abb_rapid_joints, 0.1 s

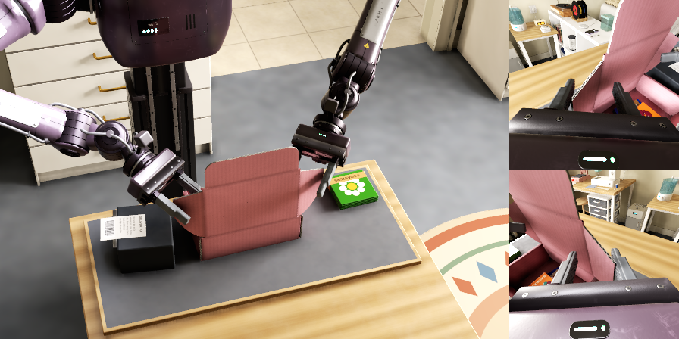R joints 69 61 -108 127 16 -28 -113, 492 -35 1063, 72 60 -35, 64 -77 0, 53. L joints 76 88 -113 126 10 -1 -112, 490 190 1063, 72 -60 -35, -64 -77 1, 60. Torso joints 821. Base. Camera 1502 -222 2151, -69 21 -69, 28 96 2
T_ROB_R: MoveAbsJ [69.3,60.6,-108.0,127.0,15.8,-28.1,-113.2], vmax, fine, tool0;
T_ROB_R: g_MoveTo 52.9;
T_ROB_L: MoveAbsJ [76.3,87.5,-113.3,126.5,9.5,-1.4,-112.2], vmax, fine, tool0;
T_ROB_L: g_MoveTo 60.0;
Set_torso [821.3];
Set_base [0.0,0.0,0.0];

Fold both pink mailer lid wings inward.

T_ROB_R: g_MoveTo 57.9;
T_ROB_L: MoveAbsJ [76.4,87.5,-113.3,126.4,9.5,-1.3,-112.2], vmax, fine, tool0;
Set_base [0.0,-0.1,0.0];
